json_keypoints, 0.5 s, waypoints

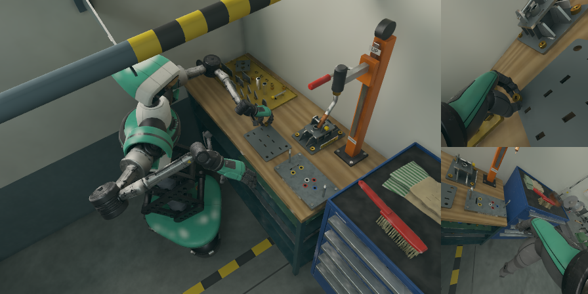R 420 -355 278, 0 0 -100, 100 0 0, 96, tips 15 -12 123, 21 106 124, 4 106 125, -13 107 122, -28 104 102. L 561 158 33, 5 15 -99, -92 -37 -10, 14, tips 15 -31 124, 23 -61 125, 6 -60 125, -10 -43 56, -22 -41 51. Base. Camera 503 -985 1217, -12 64 -76, 99 1 -15
{"right": {"points": [420.2, -355.0, 397.8, 362.1, -354.9, 277.8, 478.1, -355.0, 277.7], "thumb": [14.9, -12.0, 123.1], "index": [21.1, 105.6, 124.2], "middle": [3.9, 106.3, 125.3], "ring": [-12.6, 106.7, 121.6], "little": [-28.2, 104.3, 102.2]}, "left": {"points": [554.5, 140.2, 151.2, 545.0, 151.6, 30.9, 576.5, 164.2, 34.5], "thumb": [15.3, -31.5, 124.2], "index": [23.2, -61.2, 125.1], "middle": [6.1, -59.9, 125.3], "ring": [-9.9, -42.8, 55.8], "little": [-21.8, -41.4, 50.7]}, "base": [0.0, 0.0, 0.000]}

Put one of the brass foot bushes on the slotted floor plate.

{"right": {"points": [420.2, -355.0, 398.0, 362.2, -354.9, 278.0, 478.2, -355.0, 277.9]}, "left": {"points": [553.4, 137.2, 147.9, 550.5, 151.1, 28.3, 568.9, 158.5, 30.4], "thumb": [15.6, -44.1, 120.9], "index": [22.2, -55.2, 123.2], "middle": [5.8, -52.8, 123.0], "ring": [-10.3, -42.4, 55.9], "little": [-21.3, -41.3, 50.8]}, "base": [0.3, 0.1, -0.001]}
